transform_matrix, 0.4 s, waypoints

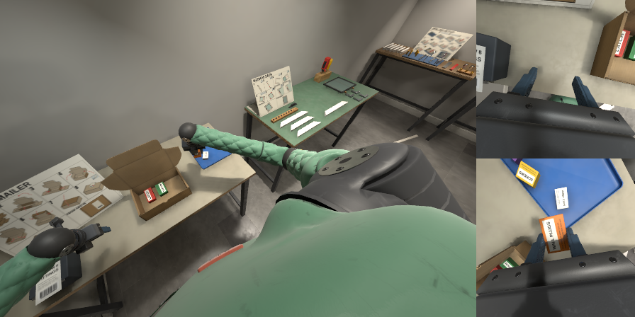R 728 -216 153, 24 -12 -96, -46 -89 -1, 40. L 581 318 146, 37 0 -93, -1 -100 0, 70. Base. Camera 121 -44 845, 49 -38 -79, -60 -80 0
right matrix: 0.854 -0.462 0.239 0.728 -0.447 -0.887 -0.118 -0.216 0.267 -0.006 -0.964 0.153; gripper: 0.040
left matrix: 0.928 -0.007 0.372 0.581 -0.007 -1.000 -0.003 0.318 0.372 0.000 -0.928 0.146; gripper: 0.070
base: 0.000 0.000 0.000

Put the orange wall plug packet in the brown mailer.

right matrix: 0.944 -0.212 0.252 0.690 -0.205 -0.977 -0.054 -0.108 0.258 -0.001 -0.966 0.142; gripper: 0.032
left matrix: 0.928 -0.015 0.372 0.582 -0.013 -1.000 -0.006 0.318 0.373 0.001 -0.928 0.146
